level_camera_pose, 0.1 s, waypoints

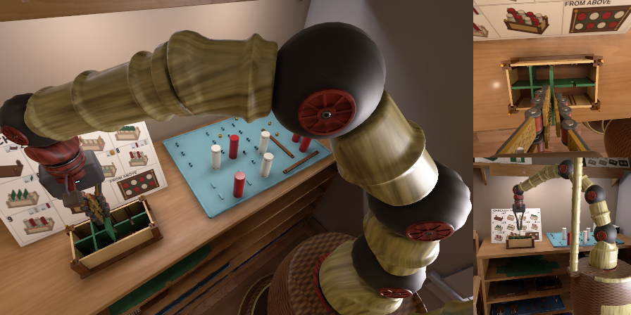R -298 506 280, -1 100 0, 84 1 54, 4. Base. Camera 1458, 5 72 69, 100 -7 0
R426627320499600500584501554004 B500500500

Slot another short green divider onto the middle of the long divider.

R426627320499600500584501554000 B500499500
